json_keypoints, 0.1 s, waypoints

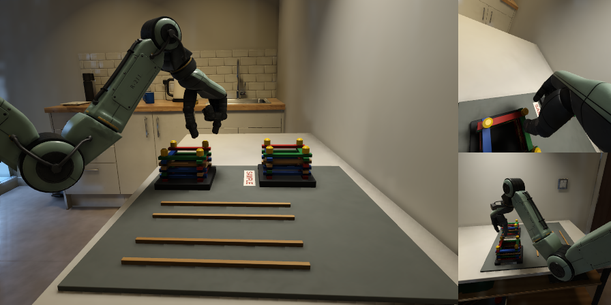R 558 399 141, 1 0 -100, 76 65 0, 31, tips 20 21 148, 20 91 150, 8 53 90, -13 48 80. Base. Camera 605 -366 284, 2 96 -26, 100 -3 -2
{"arm": {"points": [557.5, 399.0, 261.4, 538.6, 382.4, 141.3, 577.7, 415.5, 141.4], "thumb": [19.5, 21.5, 148.3], "index": [19.9, 90.7, 149.7], "middle": [8.3, 52.8, 89.5], "ring": [-13.4, 48.2, 79.6]}, "base": [0.0, 0.0, 0.000]}

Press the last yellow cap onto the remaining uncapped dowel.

{"arm": {"points": [558.2, 383.5, 273.1, 538.0, 366.9, 153.1, 577.3, 400.2, 153.0], "thumb": [19.7, 21.6, 148.3], "index": [19.8, 90.8, 149.6], "middle": [8.3, 52.9, 89.0], "ring": [-13.4, 48.4, 78.9]}, "base": [0.2, 0.0, 0.000]}
